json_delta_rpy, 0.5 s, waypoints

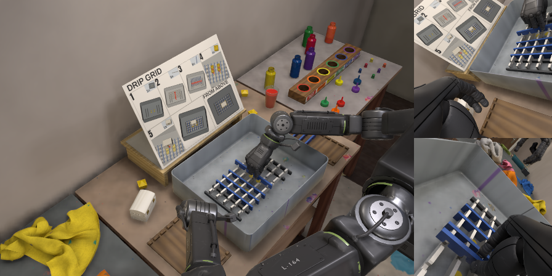R 495 -34 49, 5 2 -100, 2 100 3, 0, tips 13 30 105, 14 44 106, 6 37 55, -9 35 49, -18 35 44. L 450 294 162, 0 0 -100, -87 49 0, 44, tips 12 -11 104, 20 -67 105, 5 -68 105, -8 -34 55, -18 -33 50. Base. Camera 14 691 1060, 50 -51 -70, -71 -70 0

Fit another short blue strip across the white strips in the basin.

{"right": {"position": {"x": 0.1, "y": 0.6, "z": -16.6}, "rotation": {"roll": -0.4, "pitch": 1.1, "yaw": 0.0}, "thumb": {"thumb_x": 0.8, "thumb_y": 8.8, "thumb_z": -2.4}, "index": {"index_x": 0.0, "index_y": -3.0, "index_z": -2.0}, "middle": {"middle_x": 0.0, "middle_y": -0.5, "middle_z": 0.7}, "ring": {"ring_x": -0.2, "ring_y": 0.3, "ring_z": -0.3}, "little": {"little_x": 0.7, "little_y": -0.8, "little_z": 0.5}}, "left": {"position": {"x": 0.1, "y": 0.1, "z": -0.1}, "thumb": {"thumb_x": 0.1, "thumb_y": -0.1, "thumb_z": 0.0}, "index": {"index_x": 0.0, "index_y": -0.1, "index_z": 0.0}, "middle": {"middle_x": 0.0, "middle_y": -0.1, "middle_z": 0.0}, "ring": {"ring_x": 0.0, "ring_y": -0.1, "ring_z": -0.4}, "little": {"little_x": -0.3, "little_y": -0.5, "little_z": -0.4}}, "base": {"forward": 0.0, "left": -0.1, "turn_left": 0.0}}
